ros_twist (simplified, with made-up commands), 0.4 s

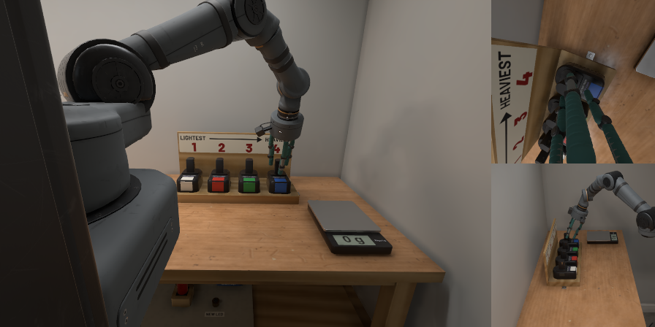R 640 -318 119, 40 0 -91, -45 -87 -20, 49. Base. Camera -136 -176 363, 95 -2 -30, -2 -100 2

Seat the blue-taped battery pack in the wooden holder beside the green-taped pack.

twist: {linear: {x: -0.005, y: -0.001, z: 0.030}, angular: {x: 0.00, y: 0.00, z: 0.00}}
gripper: {position: 0.054}
cmd_vel: {linear: {x: 0.000, y: 0.000}, angular: {z: 0.000}}
